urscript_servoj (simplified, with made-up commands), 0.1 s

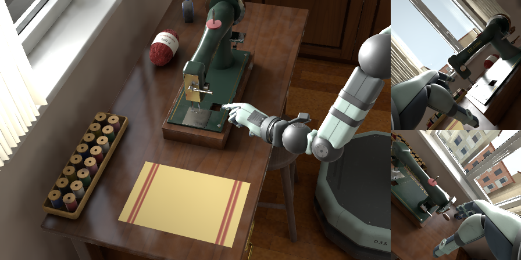R joints 149 -3 71 88 70 -23 2, 465 58 356, 0 0 -100, 100 0 0, 81, tips 13 -10 103, 18 89 104, 3 90 105, -11 90 102. L joints 140 57 -37 90 -70 -8 -58, 483 454 153, 52 -35 -78, -77 21 -60, 61, tips 13 11 103, 13 -89 104, 5 -37 62, -8 -34 55. Torso joints 669. Camera 268 1339 1109, 24 -63 -73, -95 -30 -6
right: servoj([2.6020, -0.0605, 1.2341, 1.5378, 1.2221, -0.3950, 0.0317])
right: rq_move(0)
right: set_thumb([0.013, -0.010, 0.103])
right: set_index([0.018, 0.089, 0.104])
right: set_middle([0.003, 0.090, 0.105])
right: set_ring([-0.011, 0.090, 0.102])
left: servoj([2.4377, 1.0029, -0.6492, 1.5778, -1.2145, -0.1402, -1.0124])
left: rq_move(63)
left: set_thumb([0.013, 0.011, 0.103])
left: set_index([0.013, -0.089, 0.104])
left: set_middle([0.005, -0.037, 0.062])
left: set_ring([-0.008, -0.034, 0.055])
set_torso([0.669])

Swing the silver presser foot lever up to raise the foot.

right: servoj([2.6012, -0.0604, 1.2334, 1.5369, 1.2215, -0.3949, 0.0309])
left: servoj([2.4158, 0.9948, -0.6065, 1.5719, -1.1909, -0.1284, -1.0059])
left: set_thumb([0.013, 0.010, 0.103])
